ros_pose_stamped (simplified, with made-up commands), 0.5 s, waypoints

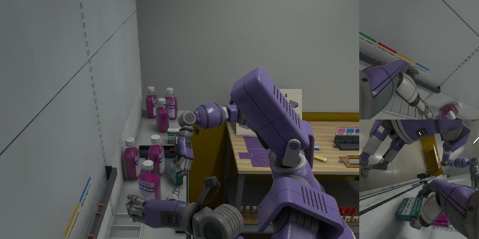R 466 -179 65, 43 34 -84, -62 78 0, 56, tips 15 11 124, 24 82 125, 6 82 125, -10 40 66. L 414 280 337, 44 -81 -39, -88 -48 -1, 96, tips 15 12 123, 21 -106 124, 4 -106 125, -13 -107 122. Base. Camera 212 830 873, 21 -85 -48, -97 -23 -1
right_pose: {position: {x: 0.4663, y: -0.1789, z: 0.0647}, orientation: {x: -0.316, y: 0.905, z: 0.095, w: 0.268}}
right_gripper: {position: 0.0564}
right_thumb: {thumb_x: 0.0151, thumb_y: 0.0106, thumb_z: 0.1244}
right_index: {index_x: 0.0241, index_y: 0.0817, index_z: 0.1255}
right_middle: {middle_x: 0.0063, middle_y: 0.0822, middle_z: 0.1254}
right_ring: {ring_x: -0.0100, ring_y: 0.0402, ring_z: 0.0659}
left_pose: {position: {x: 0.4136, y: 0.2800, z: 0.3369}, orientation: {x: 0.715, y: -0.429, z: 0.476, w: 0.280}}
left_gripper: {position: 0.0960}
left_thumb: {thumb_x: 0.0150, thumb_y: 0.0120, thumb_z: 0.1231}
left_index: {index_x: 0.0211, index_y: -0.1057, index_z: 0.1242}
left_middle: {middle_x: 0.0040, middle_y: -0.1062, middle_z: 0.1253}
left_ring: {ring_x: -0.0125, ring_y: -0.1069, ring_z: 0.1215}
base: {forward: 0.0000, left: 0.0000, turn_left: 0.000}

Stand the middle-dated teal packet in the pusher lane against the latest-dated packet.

right_pose: {position: {x: 0.4702, y: -0.1758, z: 0.0512}, orientation: {x: -0.316, y: 0.905, z: 0.092, w: 0.270}}
right_gripper: {position: 0.0392}
right_thumb: {thumb_x: 0.0157, thumb_y: 0.0231, thumb_z: 0.1234}
right_index: {index_x: 0.0232, index_y: 0.0758, index_z: 0.1250}
right_middle: {middle_x: 0.0063, middle_y: 0.0761, middle_z: 0.1245}
right_ring: {ring_x: -0.0100, ring_y: 0.0402, ring_z: 0.0629}
left_pose: {position: {x: 0.4131, y: 0.2795, z: 0.3369}, orientation: {x: 0.715, y: -0.429, z: 0.476, w: 0.280}}
base: {forward: 0.0000, left: -0.0003, turn_left: 0.000}
